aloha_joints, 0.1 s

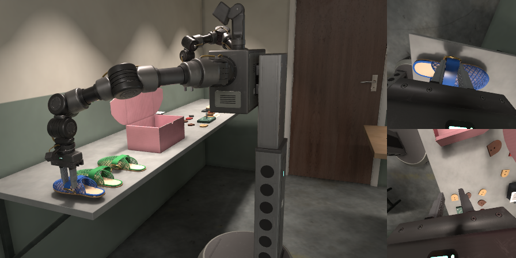R joints 131 44 -125 115 -75 23 -116, 472 -343 287, 0 -2 -100, 100 0 0, 35. L joints 93 61 -123 52 -67 19 -6, 482 682 70, -1 0 -100, 100 -2 -1, 29. Torso joints 771. Base. Camera -359 1444 522, 40 -88 -24, -91 -40 -3
[1.623, 1.062, -2.138, 0.912, -1.163, 0.328, -0.108, 0.26, 2.282, 0.771, -2.178, 1.999, -1.313, 0.408, -2.017, 0.32, 0.771, 0.000, 0.000, 0.000]

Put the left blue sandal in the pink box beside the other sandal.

[1.773, 1.142, -2.123, 1.032, -1.289, 0.255, -0.114, 0.24, 2.283, 0.773, -2.178, 2.002, -1.313, 0.408, -2.016, 0.32, 0.771, 0.000, 0.000, 0.000]
